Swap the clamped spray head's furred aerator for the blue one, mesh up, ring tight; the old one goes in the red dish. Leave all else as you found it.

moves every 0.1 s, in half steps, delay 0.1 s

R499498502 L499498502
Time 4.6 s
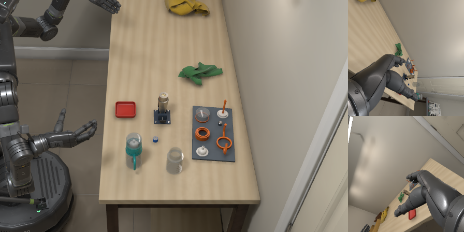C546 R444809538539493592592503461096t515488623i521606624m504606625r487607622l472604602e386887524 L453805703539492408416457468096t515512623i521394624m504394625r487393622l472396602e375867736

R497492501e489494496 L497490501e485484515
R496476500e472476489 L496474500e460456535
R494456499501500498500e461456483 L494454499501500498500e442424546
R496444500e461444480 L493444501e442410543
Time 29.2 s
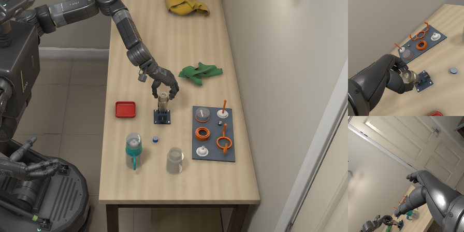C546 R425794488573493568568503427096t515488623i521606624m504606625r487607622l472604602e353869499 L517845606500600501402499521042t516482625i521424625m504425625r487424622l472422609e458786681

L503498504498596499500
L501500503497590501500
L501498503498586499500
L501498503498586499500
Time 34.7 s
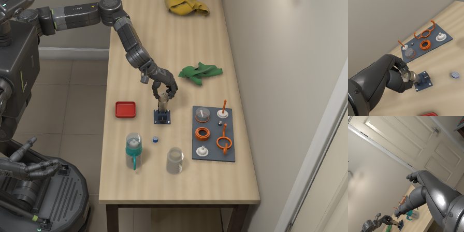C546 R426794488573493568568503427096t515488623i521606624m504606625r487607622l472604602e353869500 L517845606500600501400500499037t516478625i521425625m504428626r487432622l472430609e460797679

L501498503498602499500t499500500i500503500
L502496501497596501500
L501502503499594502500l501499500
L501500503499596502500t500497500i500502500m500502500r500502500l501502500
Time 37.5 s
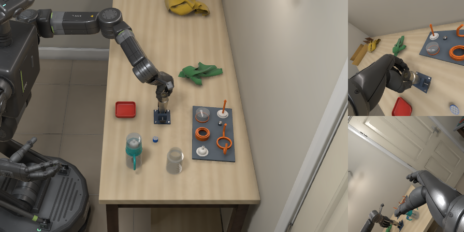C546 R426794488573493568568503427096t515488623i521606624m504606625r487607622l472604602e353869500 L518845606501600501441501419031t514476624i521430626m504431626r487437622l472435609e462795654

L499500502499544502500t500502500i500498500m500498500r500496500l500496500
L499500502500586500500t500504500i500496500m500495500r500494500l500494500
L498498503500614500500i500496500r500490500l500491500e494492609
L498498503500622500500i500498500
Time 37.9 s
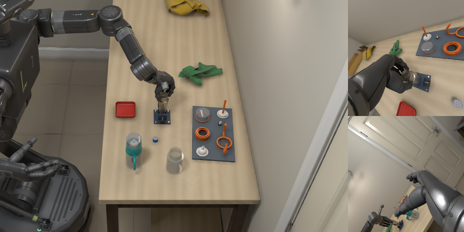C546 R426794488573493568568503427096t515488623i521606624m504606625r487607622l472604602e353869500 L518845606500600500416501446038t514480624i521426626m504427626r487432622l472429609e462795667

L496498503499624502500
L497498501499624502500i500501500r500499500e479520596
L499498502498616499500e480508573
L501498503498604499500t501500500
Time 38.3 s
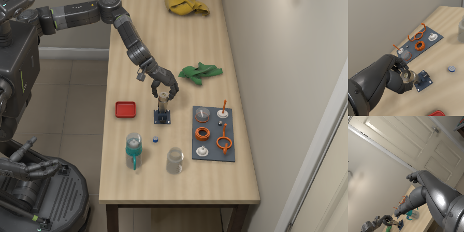C546 R426794488573493568568503427096t515488623i521606624m504606625r487607622l472604602e353869499 L517845606500600501403499526041t514481624i521426626m504425626r487425622l472423609e459797685

L502496501498596499500
L502498501499594502500
L502498501497592501500
L501498503498594499500t500495500i500506500m500506500r500506500l500505500
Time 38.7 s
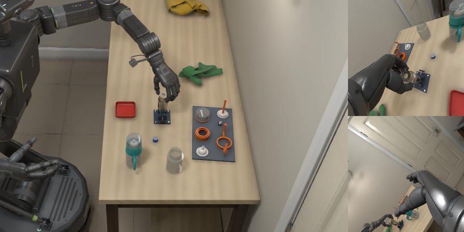C546 R426794488573493568568503427096t515488623i521606624m504606625r487607622l472604602e353869499 L517845606500600501439499579040t515481624i521426626m504425626r487425622l472423609e458802688

L501500503500598500500
L499500502500594500500t500495500i500506500m500506500r500506500l500505500
L497500501498568499500t500495500i500502500m500506500r500506500l500505500
L499498502498534499500t499500500m500506500r500506500l500505500
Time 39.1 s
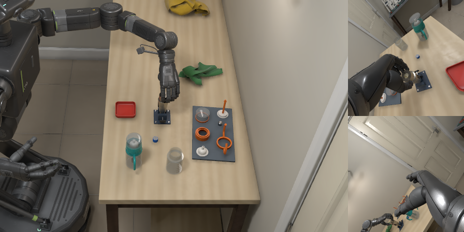C546 R426794488573493568568503427096t515488623i521606624m504606625r487607622l472604602e353869499 L517845606500600500497500600031t516478625i521431626m504432626r487432622l472429609e461807677

L499498502501508498500t499497499i500503499m500501499r500506500l500507500
L501498503500486500500t500488497i499508498m501502498
L500498504500450500500t501479494i499511497m501504497
L500498504500418500500t501478494i499511497m500505498
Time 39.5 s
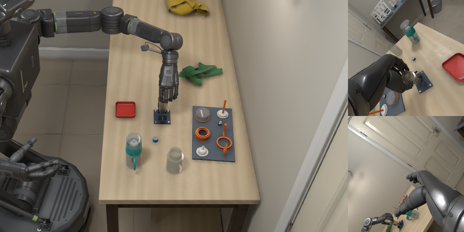C546 R426794488573493568568503427096t515488623i521606624m504606625r487607622l472604602e353869499 L517845606500600500499500600030t516477624i521432626m504433625r487438622l472436609e461807680

L499498502501404498500i499512497m500506498e481470563
L499498502500404500500t502479494i499514496m500508497
L499498502498406499500t502478494
L499498502498406499500t503478494
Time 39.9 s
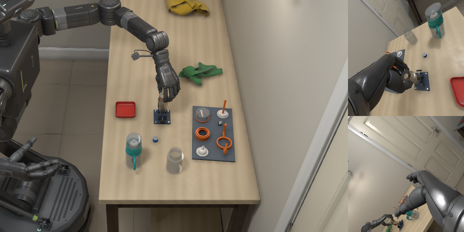C546 R426794488573493568568503427096t515488623i521606624m504606625r487607622l472604602e353869499 L517845606500600501441500581028t515476624i521432626m504433625r487439622l472437609e458801689

L501498503500406500500m501508498
L501498503499400502500e510466462
L499498502499388502500
L499498502500380500500
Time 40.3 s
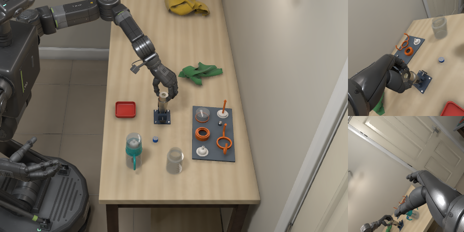C546 R426794488573493568568503427096t515488623i521606624m504606625r487607622l472604602e353869499 L517845606500600500404500528028t515475624i521432626m504432626r487439622l472437609e459795683

L499498502500378500500e519484401
L499498502500376500500
L498498503500376500500
L496498503500396500500
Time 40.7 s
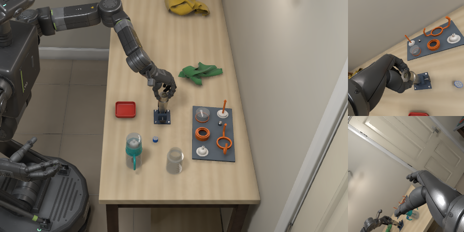C546 R426794488573493568568503427096t515488623i521606624m504606625r487607622l472604602e353869499 L518845606500600500415500448028t515475624i521432626m504432626r487439622l472437609e462794663

L496498503500432500500e500506429
L496498503500470500500
hold
hold
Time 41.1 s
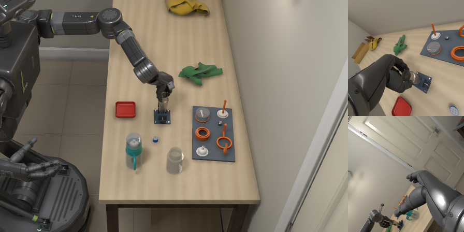C546 R426794488573493568568503427096t515488623i521606624m504606625r487607622l472604602e353869499 L518845606501600500443501418028t516475624i521432626m504433626r487439622l472437609e462795654

hold
L497498501499506502500t503482495i499512497m500506498
L497498501499518502500t501493499i500504499m500502499
L497498501499556502500t500501500i500499500m500499500
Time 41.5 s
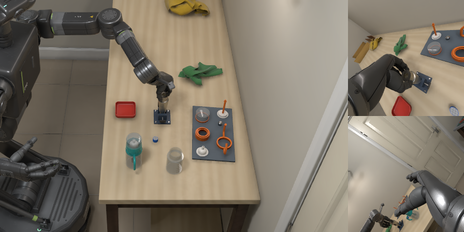C546 R426794488573493568568503427096t515488623i521606624m504606625r487607622l472604602e353869499 L518845606500600500441501419028t516475624i521432626m504432626r487439622l472437609e462795654

L499498502500594500500t499501500i500499500r500498500l500498500e497488592
L498498503500618500500t499502500i500499500m500499500r500497500l500497500
L498498503500622500500t499502500i500498500m500498500r500497500l500497500e485500613
L499500502499624502500t499505500i500496500m500494500r500494500l500494500
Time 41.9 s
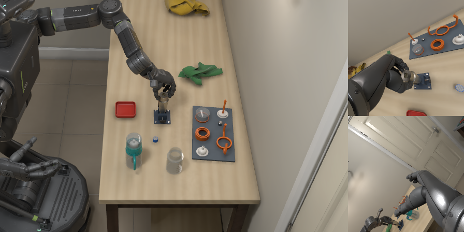C546 R426794488573493568568503427096t515488623i521606624m504606625r487607622l472604602e353869499 L517845606500600501402500478034t516478624i522429626m504430626r487436622l472434609e461793674

L499498502497624501500t499503500r500490500l500489500e480516590
L499498502497614501500m500497500r500491500e482516570
L501496503498602499500
L502500501498596499500m500501499e493524526
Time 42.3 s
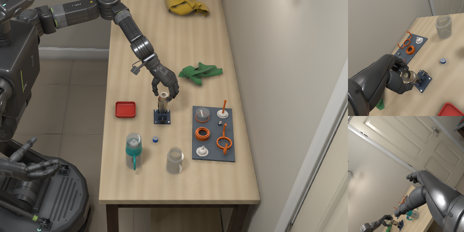C546 R426794488573493568568503427096t515488623i521606624m504606625r487607622l472604602e353869500 L517845606500600501411499546041t515481624i522426626m504425626r487427622l472424609e458795686

L502496501498594499500
L501498503497592501500t500498500i499503500m500502500r500502499l500501500
L501502503500594500500t500495500i499507499m500505500r500506499l500505500
L501500503500598500500t500495500
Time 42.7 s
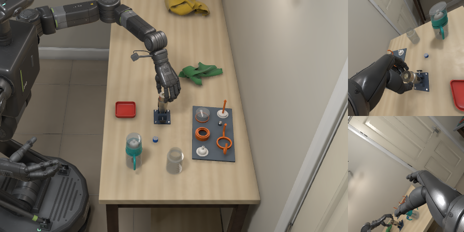C546 R426794488573493568568503427096t515488623i521606624m504606625r487607622l472604602e353869500 L517845606500600500462500593036t515479624i521429626m504428625r487428621l472425609e459803686

L499500502500590500500t500495500i500506500m500505500r500505500l501505500
L499500502498560499500t500501500i501500500m500505500r500504500l501505500
L499498502498528499500i500499500m500505500r500504500l500505500
L499498502500504500500t500492498i500504499m500500499r500504500l500505500
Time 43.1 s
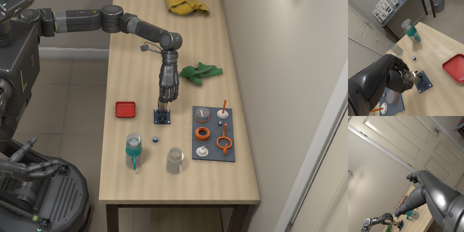C546 R426794488573493568568503427096t515488623i521606624m504606625r487607622l472604602e353869500 L517845606500600500505500600032t516479625i521431625m504433626r487434621l473432609e461806676

L500498504500480500500t500482496i500509498m500501499
L500498504501444498500t500486497i500506499m500501499
L499498502501414498500t501486497i499507498m500503499
L499498502500404500500t502485497i499509498
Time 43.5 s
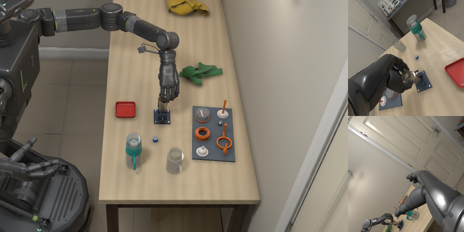C546 R426794488573493568568503427096t515488623i521606624m504606625r487607622l472604602e353869500 L517845606500600501473499596029t515476624i522431625m504432625r487437621l473435609e459805684

L499498502498406499500t503483496i499510497m501505498e485458540
L499498502498406499500t503480495i499512497
L499498502500406500500t503478494i499513497m501506498
L500498500499406502500
